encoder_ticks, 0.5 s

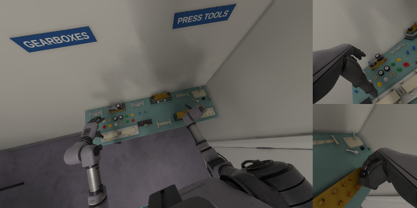R joints -11 8 91 -29 -71 80, 353 -416 84, -1 1 -100, 33 -94 -1, 27, tips 15 26 124, 22 67 125, 5 67 124, -12 43 55, -28 40 51. L joints -14 14 123 22 -59 -7, 436 277 232, 21 -9 -97, -94 24 -22, 96, tips 15 12 123, 26 -105 124, 5 -106 125, -16 -106 122, -40 -102 103. Torso joints 646. Base. Camera 213 -19 933, 34 -12 -93, -35 -94 0
1917,2138,3086,1722,1240,2963,27,15,26,124,22,67,125,5,67,124,-12,43,55,-28,40,51,1888,2210,3449,2299,1382,1972,96,15,12,123,26,-105,124,5,-106,125,-16,-106,122,-40,-102,103,646,0,0,2048

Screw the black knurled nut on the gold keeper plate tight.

1788,2336,3187,2214,1588,2231,29,15,24,124,22,69,126,5,69,125,-12,40,64,-27,38,58,1888,2209,3449,2297,1382,1972,96,15,12,123,26,-105,124,5,-106,125,-16,-106,122,-40,-102,103,646,0,0,2048
